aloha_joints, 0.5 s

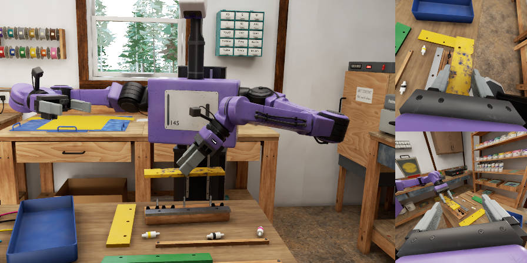R joints 136 93 49 110 154 64 -101, 481 -267 274, 32 95 -7, 95 -31 5, 94. L joints 74 55 110 122 71 69 -25, 468 49 125, 22 -63 -74, -94 -33 0, 51. Torso joints 649. Camera 1383 243 413, -97 -17 -20, -17 98 2
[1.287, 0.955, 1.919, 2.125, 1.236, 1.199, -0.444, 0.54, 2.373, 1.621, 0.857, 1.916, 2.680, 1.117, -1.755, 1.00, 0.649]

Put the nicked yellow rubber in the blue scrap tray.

[1.295, 0.952, 1.923, 2.124, 1.240, 1.207, -0.442, 0.43, 2.373, 1.623, 0.858, 1.916, 2.679, 1.119, -1.756, 1.00, 0.650]
